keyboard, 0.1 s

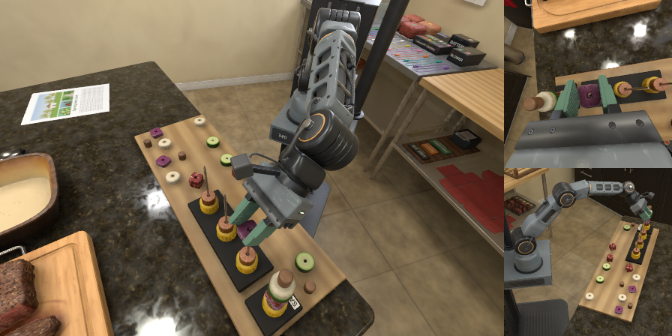R 10 364 199, -59 70 -39, -55 0 83, 34. Base. Camera 552, 4 74 68, 100 -5 0

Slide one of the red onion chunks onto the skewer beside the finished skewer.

> f17 x3
